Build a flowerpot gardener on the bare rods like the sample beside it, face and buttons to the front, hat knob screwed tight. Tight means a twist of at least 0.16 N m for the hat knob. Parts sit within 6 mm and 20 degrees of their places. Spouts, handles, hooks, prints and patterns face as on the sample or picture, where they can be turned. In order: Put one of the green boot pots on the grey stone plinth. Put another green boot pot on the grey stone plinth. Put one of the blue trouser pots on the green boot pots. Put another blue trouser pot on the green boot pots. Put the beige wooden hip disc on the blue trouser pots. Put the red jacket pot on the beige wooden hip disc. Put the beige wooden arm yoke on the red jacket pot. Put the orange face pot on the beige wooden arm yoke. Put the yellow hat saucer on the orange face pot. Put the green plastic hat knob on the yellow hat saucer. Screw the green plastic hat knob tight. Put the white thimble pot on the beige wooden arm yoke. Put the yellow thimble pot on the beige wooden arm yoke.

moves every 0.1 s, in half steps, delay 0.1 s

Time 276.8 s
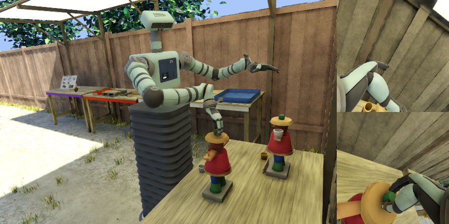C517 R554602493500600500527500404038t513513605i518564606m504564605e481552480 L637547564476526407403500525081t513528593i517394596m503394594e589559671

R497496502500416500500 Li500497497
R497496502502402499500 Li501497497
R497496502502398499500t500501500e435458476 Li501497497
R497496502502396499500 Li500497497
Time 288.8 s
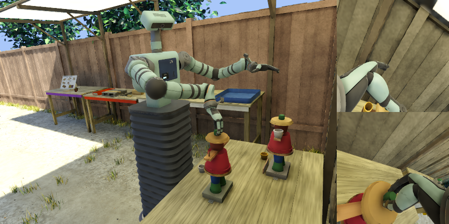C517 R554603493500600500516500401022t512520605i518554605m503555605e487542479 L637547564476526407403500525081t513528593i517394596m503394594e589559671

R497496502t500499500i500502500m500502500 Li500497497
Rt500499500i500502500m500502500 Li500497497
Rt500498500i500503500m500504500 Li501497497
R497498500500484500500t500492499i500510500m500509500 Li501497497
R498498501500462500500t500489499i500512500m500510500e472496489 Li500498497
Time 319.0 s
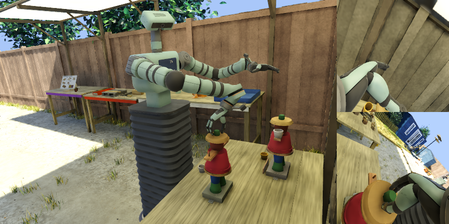C517 R553603493499600500401499483033t513516604i518562605m503563605e508538490 L637547564476526407403500525081t513528593i518395596m503394594e589559671

Rt500504500i500495500m500495500 Li500497497
Rt500504500i500495500m500495500 Li501497497
Rt500504500i500499500m500495500 Li501497497
Rt500505499i500496499m500499500 Li500497497
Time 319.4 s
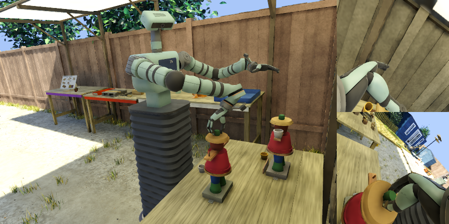C517 R553603493499600500401499483023t513521605i518556605m503557606e508538490 L637547564476526407403500525081t513528593i518394596m503394594e589559671

Rt501513496i499491497m500497498 Li500497497
Rt502521493i499486495m500494497 Li500497497
R497498500502516499500t502521493m500493497 Li500498497
R497496500502538499500i499486495m500492497 Li500498497
R496496501499564498500i499486496 Li500498497
R496496501499586498500 Li500497497
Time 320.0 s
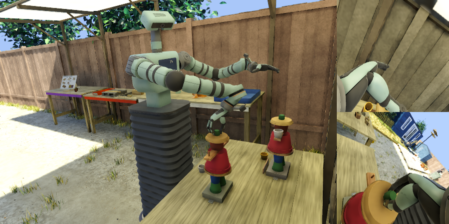C517 R553603493500600500400500503020t513523604i518555605m503556605e508537490 L637547564476526407403500525081t513528593i517395596m503394594e589559671

R497496502500598500500 Li500497497
R497498502500602500500 Li501497497
R497498502500602500500 Li501497497
R497498502502602499500 Li501497497
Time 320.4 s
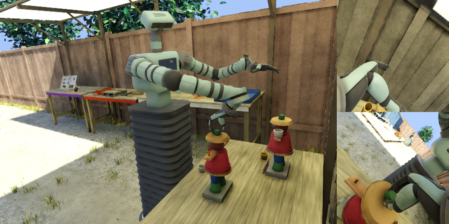C517 R553603493500600499422500563020t513523604i518555605m503556605e505537488 L637547564476526407403500525081t513528593i517395596m503394594e589559671

R497498502502602499500 Li500497497
R498498501500602500500 Li500497497
R498498501499602498500 Li500497497
R498498501500600497500 Li500497497
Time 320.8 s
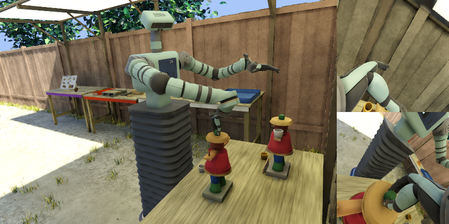C517 R553603494499600500490500599020t513522604i518555605m503556605e490538479 L637547563476526407403500525081t513528593i518394596m503394594e589559671

R498498501500600497500 Li500497497
R498498501499602498500 Li500497497
R498500501499596498500e449458485 Li500497497
R498500501499590498500 Li500498497
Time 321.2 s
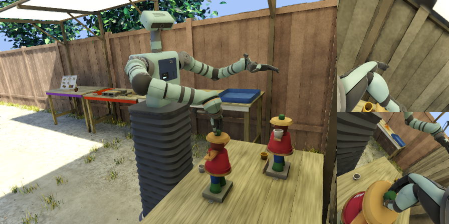C517 R553603494499600500563501578020t513522604i518555605m503556605e473535473 L637547563476526407403501525081t513528593i518394595m503394594e589559671

R498500501500584500500 Li500498497
R498500504500574500500e493470498 Li500498497
R498500504502568499500e479522498 Li500497497
R498500501500572500500e476556501
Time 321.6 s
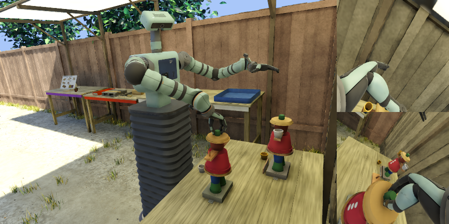C517 R553604494499600500598501520020t513522604i518555605m503556605e467527472 L637547564476526407403500525081t513528593i517395596m503394594e589559671

R499498498498588501500 Li501497497
R500498497499600498500 Li501497497
R502498496498604497500t501521493m501493498 Li500497497
R500498497497604500500 Li500497497
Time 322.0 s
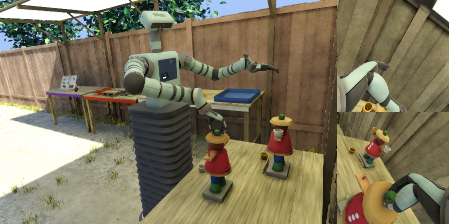C517 R553603494500600501589501454020t513522604i518555605m503556605e470538473 L637547563476526407403501525081t513528593i518394596m503394594e589559671

R499498498498604501500 Li500497497
R499498498498598501500 Li500497497
R497498500497580502500e565510521 Li500497497
R497498500497556502500 Li500497497
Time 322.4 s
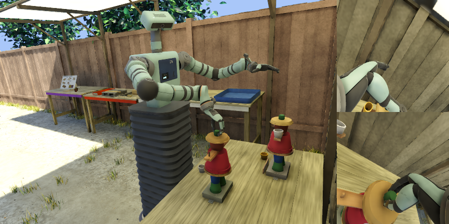C517 R554603493501600501542501409020t511522604i518555605m503556605e480543477 L637547564476526407403500525081t513528593i518394595m503394594e589559671

R497498500498528501500 Li500498497
Li500498497
Li501498497
Li501497497
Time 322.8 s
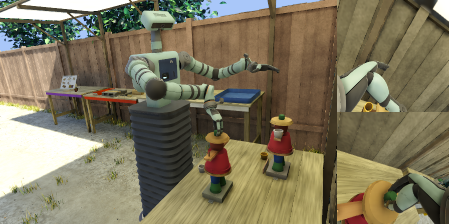C517 R554603493501600500517500401020t510522604i518554605m503557605e487543479 L637547564476526407403500525081t513528593i517395596m503394594e589559671

Rt505521493 Li501497497
Li500497497
Li500497497
Li500497497
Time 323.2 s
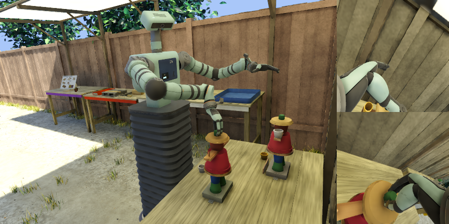C517 R554603493500600500517500401020t511522604i518554605m503557605e487543479 L637547564476526407403500525081t513528593i518395596m503394594e589559671

R497498500500502500500 Li500497497
Li500497497
Rt504519494i499488496 Li500497497
Rt502509498i500495499m500497499 Li500497497
Rt500499500i500501500m500501500 Li500497497
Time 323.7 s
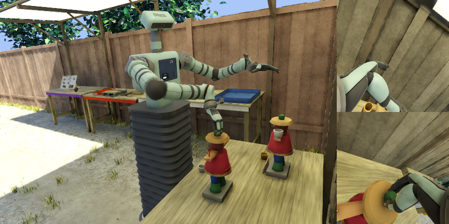C517 R554603493500600500517500401021t511521604i518555605m503557605e487543479 L637547564476526407403500525081t513528593i518394595m503394594e589559671

Li500497497
Rt500499500i500502500m500502500 Li500497497
Rt500499500i500502500m500502500 Li500498497
R497498500500498500500t500497500i500504500m500504500 Li500498497
R497498500500482500500t501491500i500510500m500509500 Li501498497
R497496500500460500500t502489500i500511500m500509500 Li501497497
R497496500500434500500t502493500 Li501497497
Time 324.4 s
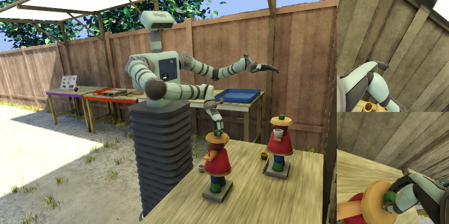C517 R554604493500600500522500402032t511516604i518561605m503562605e486543479 L637547564476526407403500525081t513528593i517395596m503394594e589559671

R497498502500410500500 Li500497497
R497498502502400499500 Li500497497
R497496502502398499500t500501500e437464482 Li500497497
R497498502502396499500 Li500497497
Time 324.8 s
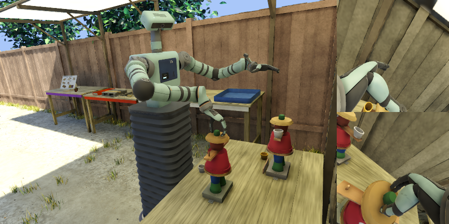C517 R554604493499600500580501440046t513509604i518568605m503569605e469539473 L637547564476526407403501525081t513528593i518395596m503394594e589559671

R498498504502396499500 Li500497497
R497498502502404499500e494444492 Li500497497
R497494500502416499500 Li500497497
R499494498502424499500 Li500497497
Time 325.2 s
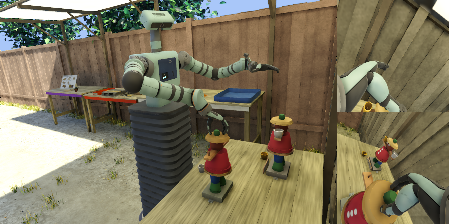C517 R553604494499600499599501511046t513510604i518569605m503569605e467528472 L637547563476526407403500525081t513528593i518394596m503394594e589559671

R499494498500422500500e512518503 Li500497497
R498496501500414500500 Li500498497
R497496502502406499500 Li500498497
R495498504502400499500 Li500498497
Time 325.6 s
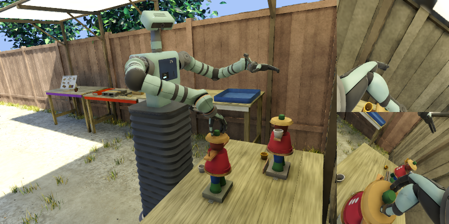C517 R553604494499600499575501566046t513510604i518569605m503569605e471535473 L637547563476526407403501525081t513528593i517394596m503394594e589558671

R497496502502396499500 Li501497497
R498496501500396500500e588516525 Li501497497
R498496501500398500500 Li501497497
R498496501498398501500 Li500497497
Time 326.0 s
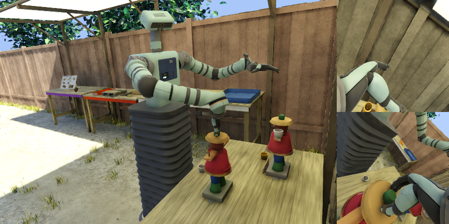C517 R553604494501600501507499600046t513510604i518569605m503569605e487540478 L637547563476526407403500525081t513528593i518395596m503394594e589559671

R496496501497396502500 Li500497497
R496496501496398501500 Li500497497
R496496498497398500500e567490540 Li500497497
R498496497498396501500 Li500497497
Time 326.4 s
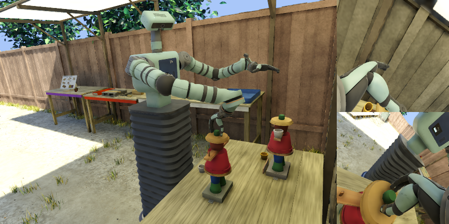C517 R553604494501600501443499582046t513510604i518569605m503569605e499540485 L637547563476526407403500525081t513528593i518394596m503394594e589559671

R498496497496396501500 Li500497497
R498498497496398501500 Li500497497
R499496498497412500500e514496509 Li500497497
R499496498497432500500 Li500497497
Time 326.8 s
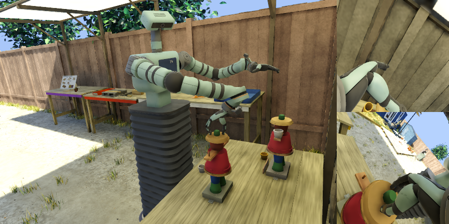C517 R553604493500600501400500509046t513510604i518569605m503569605e508539490 L637547564476526407403500525081t513528593i518394595m503394594e589559671

R496496498497458500500 Li500498497
Li500498497
Li501498497
R497498500500500500500 Li501497497
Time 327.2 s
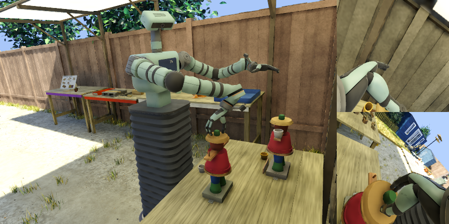C517 R553603493500600500401500484046t513510604i518569605m503569605e507539490 L637547564476526407403500525081t513528593i517395596m503394594e589559671

Li500497497
Li500497497
Li500497497
R497496500 Li500497497
Li500497497
Li500497497
Li500497497
Li500497497
Li501497497
Li501497497
Li500498497
Li500498497
Li500498497
Li500497497
Li500497497
Li500497497
Li500497497
Li501497497
Li501497497
Li500497497
Li500497497
Li500497497
Li500497497
Li500497497
Li500498497
Li500498497
Li500498497
Li501497497
Li501497497
Rt500505500i500495500m500495500 Li500497497
Li500497497
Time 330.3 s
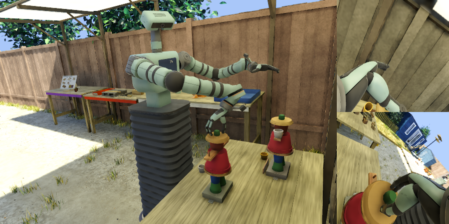C517 R553603493500600500401500483046t513510604i518569605m503569605e507539490 L637547564476526407403500525081t513528593i518395596m503394594e589559671

Rt500505500i500495500m500495500 Li500497497
Rt500504500i500495500m500495500 Li500497497
Rt500504500i500495500m500495500 Li500497497
Rt500504500i500495500m500495500 Li500497497
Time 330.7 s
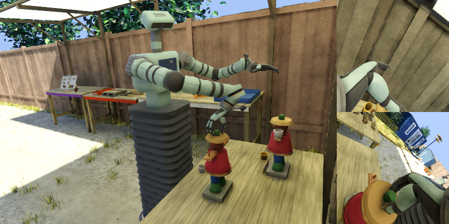C517 R553603493500600500401500483033t513516604i518562605m503562605e507539490 L637547564476526407403500525081t513528593i517394596m503394594e589559671

Rt500504500i500495500m500495500 Li500497497
Rt500504500i500495500m500495500 Li501497497
Rt500504500i500494500m500495500 Li501497497
Rt500503499i500497499m500499499 Li500497497
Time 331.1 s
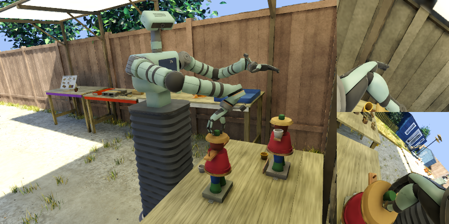C517 R553603493500600500401500483024t513520605i518556606m503557606e507539490 L637547564476526407403500525081t513528593i518394595m503394594e589559671

Rt501511497i499493498m501497498 Li500498497
Rt502520494i499489496m501494497 Li500498497
R498498501500512500500t502521493i499487495m500493497 Li500498497
R497496502500534500500t502521493i499486495m500492497 Li500497497
R496496501500560500500t502520494 Li500497497
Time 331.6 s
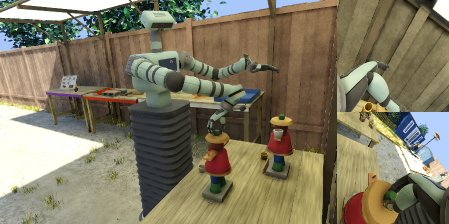C517 R553604493499600500400499495021t512522604i517555605m503556605e508538490 L637547564476526407403500525081t513528593i517395596m503394594e589559671

R496498501499582498500 Li500497497
R497496502499594498500i500487496 Li500497497
R495498504502598499500 Li501497497
R497498502502598499500t505521493m500491497 Li501497497
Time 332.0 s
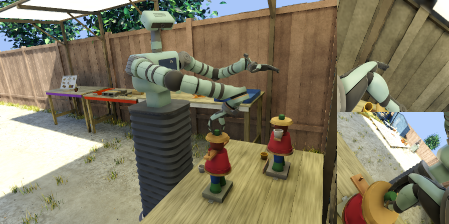C517 R553604493500600500419500559021t510522604i518554605m503557605e505538488 L637547564476526407403500525081t513528593i517395596m503394594e589559671

R498498504500598500500 Li500497497
R498498504500600500500t508521493 Li500497497
R500498503502598499500 Li500497497
R501498502500598497500t511521494i498490497 Li500497497
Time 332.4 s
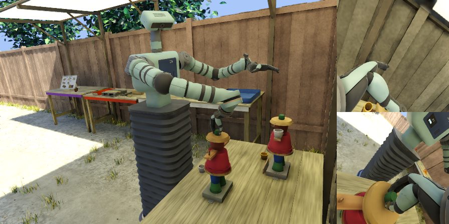C517 R553603494499600500472500596020t506522604i519552605m503557605e496538482 L637547563476526407403500525081t513528593i518394595m503394594e589559671

R501498502499600498500t513522494m501490497 Li500497497
R500500503500600500500t515522494 Li500498497
R501500502502600499500t518522493 Li500498497
R503500500500600497500 Li500498497
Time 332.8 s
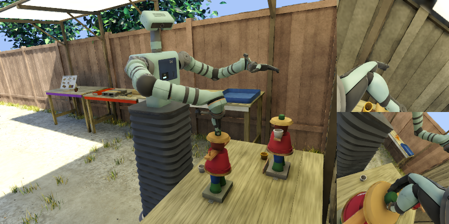C517 R553604494499600500544501590019t502522603i519552605m504556605e479538475 L637547563476526407403501525081t513528593i517394596m503394594e589559671

R502500499499600498500t521522493e455452486 Li501497497
R500498500499592498500 Li501497497
R500498500500572497500t509518494i499494498m500486496 Li501497497
R501496502502546499500t495508498i500494498m500494499 Li500497497
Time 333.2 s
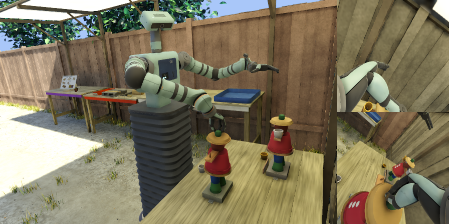C517 R554604494500600499591501540000t521538599i517545603m504550603e469529472 L637547564476526407403500525081t513528593i518395596m503394594e589559671

Ri500492497m500496499 Li500497497
R497498500500506500500t495507498i500491497m500497500 Li500497497
Rt497508497i500490497 Li500497497
Rt498509496m500496499 Li500497497
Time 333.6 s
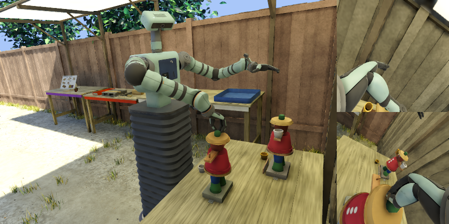C517 R554603494500600500596500527000t517538601i517545604m504546603e469525472 L637547564476526407403500525081t513528593i518394596m503394594e589559671

Rt498510496i500489496m500495499 Li500497497
R498498501m500495498 Li500497497
Rm500495498 Li500497497
Rt498510495m500495498 Li500498497
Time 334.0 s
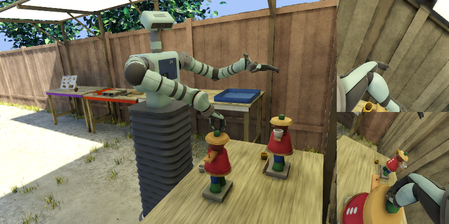C517 R554603494500600500596500527000t517538601i518545604m504544604e469525472 L637547564476526407403500525081t513528593i518394595m503394594e589559671

Li500498497
Rt498509494 Li500498497
Rt498507495i499491496 Li501497497
Rt498503498i499494497m500498499 Li501497497
Rt499509496i499490495m500496498 Li500497497
Ri499489495 Li500497497
Rt498506498i500493498m500500499 Li500497497
R496498498t497491503i501507501m500511502 Li500497497
Rt497476504i501520502m500522502 Li500497497
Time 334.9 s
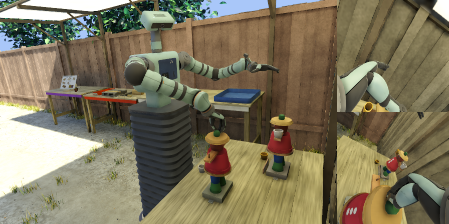C517 R554603494500600500596500527000t516537601i517546605m504546604e469525472 L637547564476526407403500525081t513528593i518394596m503394594e589559671

Rt497472503i501520501m500518501 Li500497497
Rt497473502i500522500m500515500 Li500497497
Rt498487500i500511499m500508500 Li500497497
Rt499496500i500504500m500505500 Li501497497
